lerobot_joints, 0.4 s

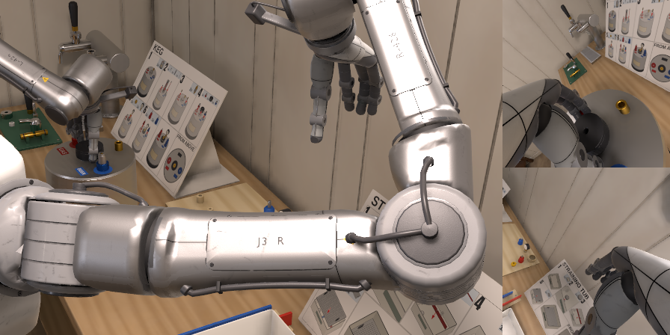R joints 62 86 -16 112 -93 99 -139, 498 -332 539, 0 0 -100, 100 0 0, 104, tips 9 -10 133, 25 112 135, 7 113 135, -11 113 131. L joints 86 65 -102 118 58 -88 137, 633 326 228, 1 0 -100, -50 -87 -1, 64, tips 12 -10 134, 26 -92 136, 7 -89 135, -11 -44 71. Torso joints 766. Base. Camera -367 -786 980, 73 50 -48, 58 -82 3
{"right_j1.pos": 62.2, "right_j2.pos": 85.7, "right_j3.pos": -16.1, "right_j4.pos": 112.0, "right_j5.pos": -93.0, "right_j6.pos": 98.8, "right_j7.pos": -139.5, "right_grip.pos": 100, "right_thumb_x.pos": 8.8, "right_thumb_y.pos": -10.0, "right_thumb_z.pos": 133.1, "right_index_x.pos": 24.9, "right_index_y.pos": 112.2, "right_index_z.pos": 134.9, "right_middle_x.pos": 6.5, "right_middle_y.pos": 112.7, "right_middle_z.pos": 135.3, "right_ring_x.pos": -11.4, "right_ring_y.pos": 113.1, "right_ring_z.pos": 131.3, "left_j1.pos": 85.9, "left_j2.pos": 65.1, "left_j3.pos": -102.5, "left_j4.pos": 118.1, "left_j5.pos": 58.0, "left_j6.pos": -87.5, "left_j7.pos": 137.5, "left_grip.pos": 61, "left_thumb_x.pos": 12.0, "left_thumb_y.pos": -10.5, "left_thumb_z.pos": 134.1, "left_index_x.pos": 25.6, "left_index_y.pos": -91.8, "left_index_z.pos": 135.5, "left_middle_x.pos": 7.0, "left_middle_y.pos": -89.1, "left_middle_z.pos": 135.4, "left_ring_x.pos": -10.9, "left_ring_y.pos": -43.6, "left_ring_z.pos": 71.3, "t1.pos": 765.9, "forward.pos": 0.0, "left.pos": 0.0, "turn_left.pos": 0.0}

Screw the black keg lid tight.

{"right_j1.pos": 62.2, "right_j2.pos": 85.6, "right_j3.pos": -16.2, "right_j4.pos": 112.0, "right_j5.pos": -93.1, "right_j6.pos": 98.9, "right_j7.pos": -139.5, "right_grip.pos": 100, "right_thumb_x.pos": 8.8, "right_thumb_y.pos": -9.9, "right_thumb_z.pos": 133.1, "right_index_x.pos": 24.9, "right_index_y.pos": 112.2, "right_index_z.pos": 134.9, "right_middle_x.pos": 6.5, "right_middle_y.pos": 112.7, "right_middle_z.pos": 135.4, "right_ring_x.pos": -11.4, "right_ring_y.pos": 113.0, "right_ring_z.pos": 131.4, "left_j1.pos": 85.8, "left_j2.pos": 65.5, "left_j3.pos": -102.4, "left_j4.pos": 117.8, "left_j5.pos": 58.0, "left_j6.pos": -86.8, "left_j7.pos": 136.6, "left_grip.pos": 48, "left_thumb_x.pos": 13.0, "left_thumb_y.pos": -17.0, "left_thumb_z.pos": 134.1, "left_index_x.pos": 25.6, "left_index_y.pos": -83.7, "left_index_z.pos": 135.5, "left_middle_x.pos": 6.8, "left_middle_y.pos": -84.1, "left_middle_z.pos": 135.4, "left_ring_x.pos": -10.9, "left_ring_y.pos": -43.7, "left_ring_z.pos": 71.2, "t1.pos": 765.9, "forward.pos": 0.0, "left.pos": 0.1, "turn_left.pos": 0.0}
